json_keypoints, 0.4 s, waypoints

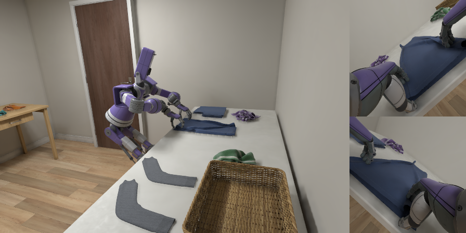R 487 -105 799, 13 2 -99, 98 13 13, 57, tips 15 11 124, 21 82 125, 4 83 125, -13 84 122. L 488 98 799, 13 -2 -99, -98 14 -14, 56, tips 15 -12 124, 21 -83 125, 4 -83 125, -13 -84 122. Base. Camera 1042 -1633 1393, -34 89 -30, 94 34 -5
{"right": {"points": [471.4, -107.3, 918.4, 449.5, -110.0, 794.4, 524.7, -99.7, 804.5], "thumb": [14.7, 10.9, 124.4], "index": [20.9, 82.4, 125.0], "middle": [3.9, 82.6, 125.0], "ring": [-12.5, 83.7, 121.8]}, "left": {"points": [471.4, 100.4, 918.0, 450.4, 103.1, 794.0, 524.7, 92.6, 804.3], "thumb": [14.9, -11.8, 124.0], "index": [21.1, -82.7, 125.1], "middle": [4.2, -82.5, 124.8], "ring": [-12.7, -83.5, 121.8]}, "base": [0.0, 0.0, 0.000]}

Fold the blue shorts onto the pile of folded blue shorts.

{"right": {"points": [476.0, -107.5, 916.4, 457.8, -109.7, 793.2, 523.4, -100.7, 801.4], "thumb": [14.7, 15.9, 124.4], "index": [20.9, 77.4, 125.0], "middle": [3.9, 77.6, 125.0], "ring": [-12.5, 78.7, 121.8]}, "left": {"points": [476.2, 99.2, 916.2, 458.9, 102.1, 793.0, 523.0, 92.9, 801.2], "thumb": [14.9, -17.8, 124.0], "index": [21.1, -77.7, 125.1], "middle": [4.2, -78.5, 124.8], "ring": [-12.7, -78.5, 121.8]}, "base": [0.1, 0.1, 0.000]}
